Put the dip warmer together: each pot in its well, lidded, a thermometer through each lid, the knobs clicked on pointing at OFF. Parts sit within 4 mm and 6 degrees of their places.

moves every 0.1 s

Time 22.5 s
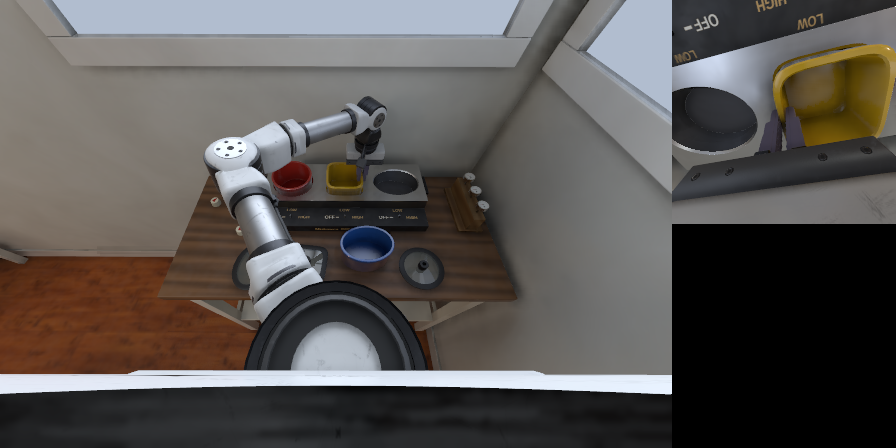C557 R523644386499600500400499500008e455575327 E500557

hold
R499501500500500500514
hold
hold
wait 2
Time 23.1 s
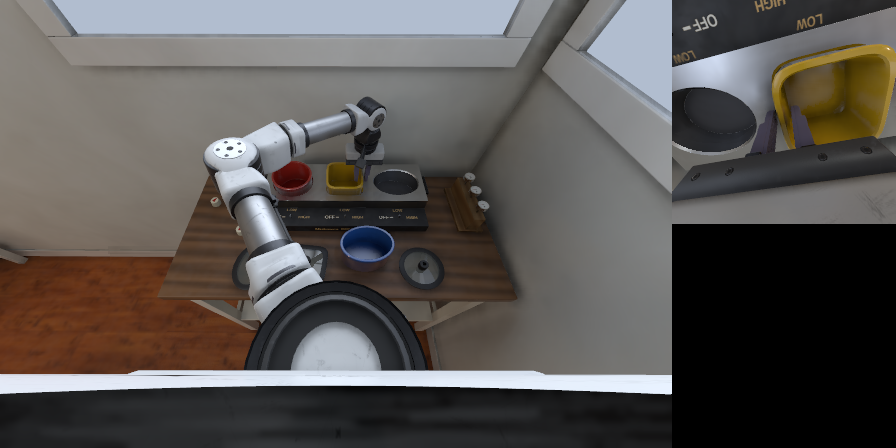C557 R523644386499600500400499500022e455575327 E500557

hold
hold
hold
R500494500
R501486499500500500503
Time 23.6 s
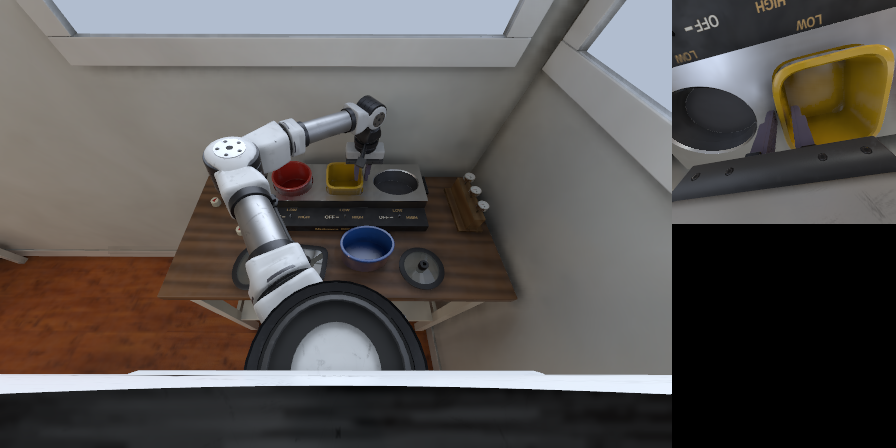C557 R523643386499600500400499500022e455574327 E500557

R502477493
R505473485500499500504
R509480470
R514492455e488497492
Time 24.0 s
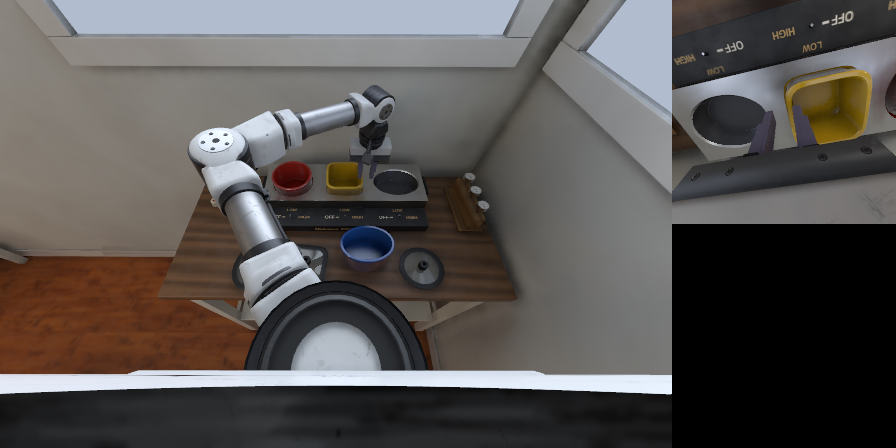C557 R526634377499600500400499499026e452569325 E500557

R516500448500499500500
R516502447499499500505
R516503447499499499500
R516503447
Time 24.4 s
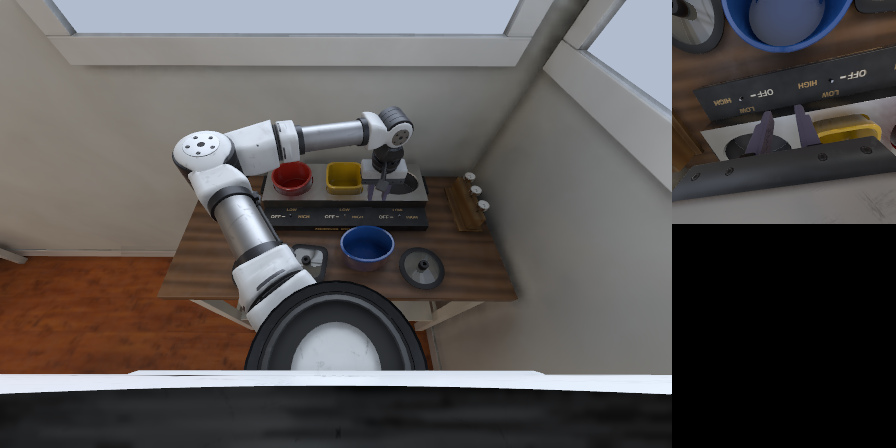C557 R533634354500600500400500498031e448568322 E500557

R516503447500499500500
R516503448499499500504
R516503451499499500500
R514503457e505503505
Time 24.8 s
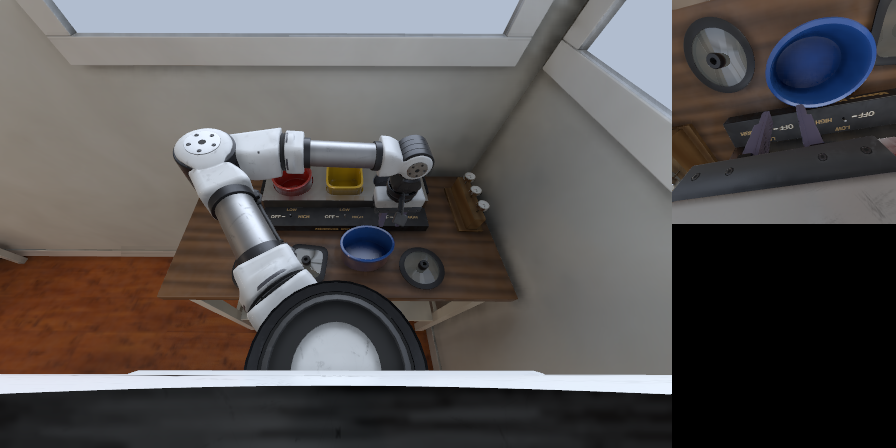C557 R538635335499600500400500496035e449567322 E500557

R510502469e506505505
R506501481e503503503
R503501491500499500500
hold
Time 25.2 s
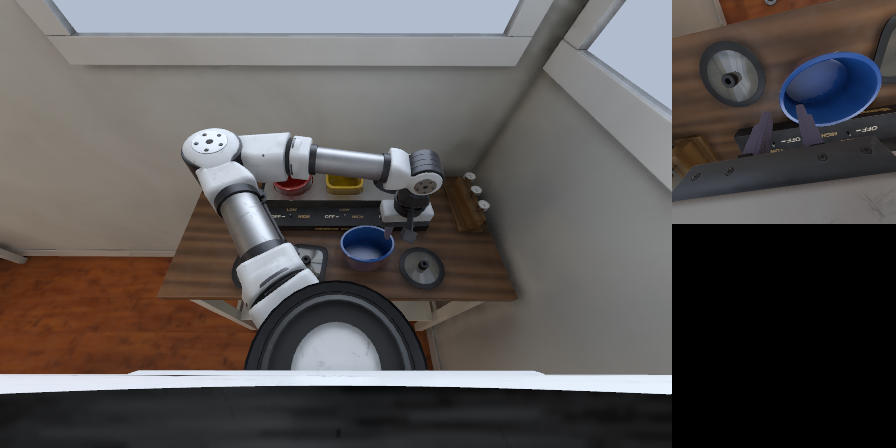C557 R541635326500600500400500495035e451568324 E500557

hold
hold
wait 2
R499500501
hold
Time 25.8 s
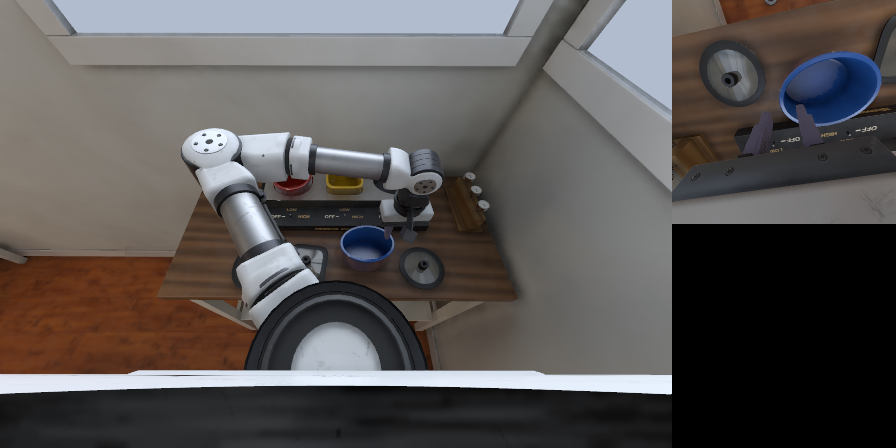C557 R541635326500600500400500495035e451568324 E500557

hold
hold
R501507500500501500500
R501514499
R501523499
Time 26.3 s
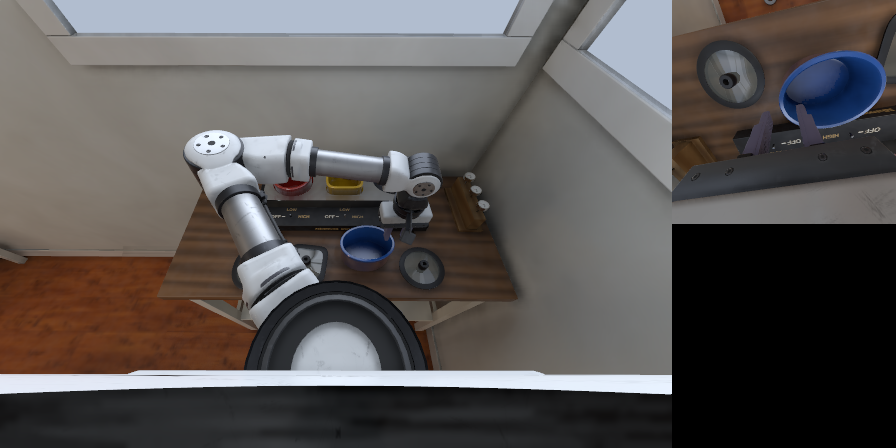C557 R541638326500600500400500496035e451570324 E500557

R501529499500501500500
R500525500
R500517500
R500508500
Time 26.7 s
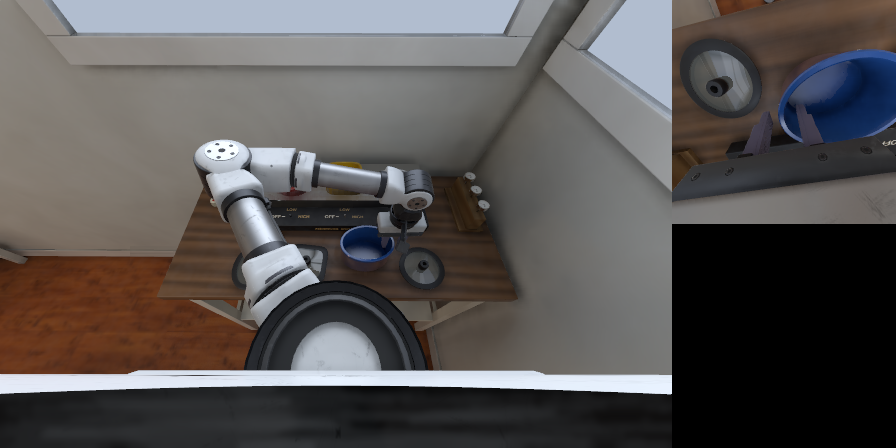C557 R541647326500600500400500497035e452575325 E500557

hold
R500500500
R500500500500500500466
hold
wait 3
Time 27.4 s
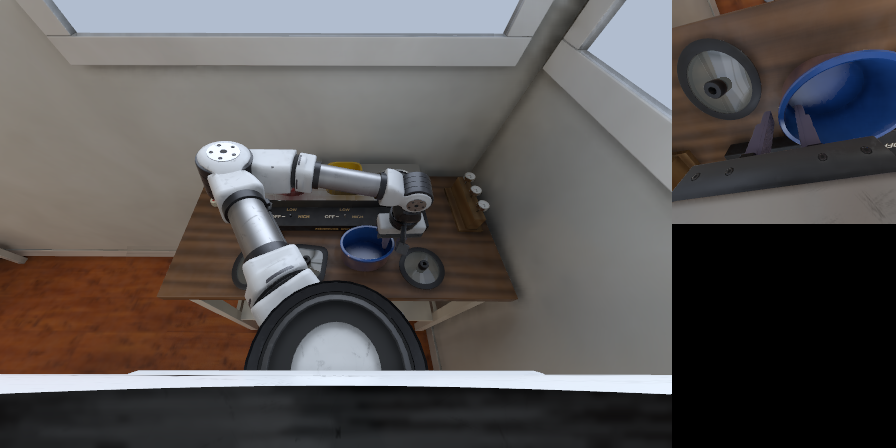C557 R542649326500600500400500497023e452575325 E500557

hold
hold
hold
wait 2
R500494500
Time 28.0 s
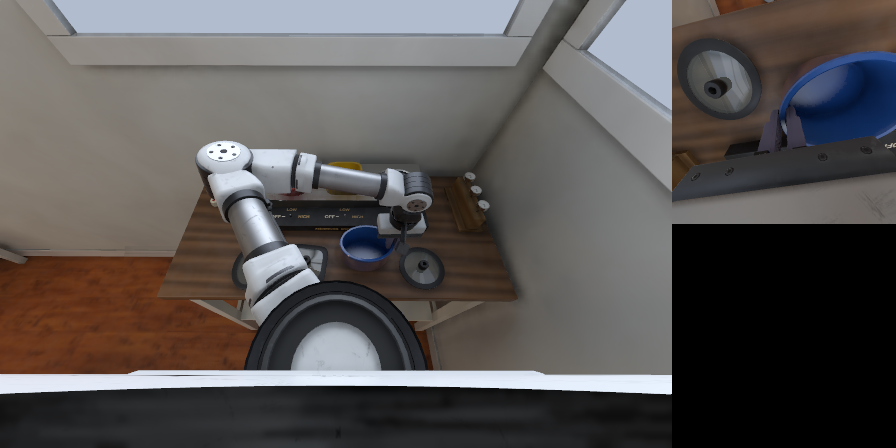C557 R542649326499600500400499497009e452575325 E500557

R501487501
R501474503
R503463507
R507456514
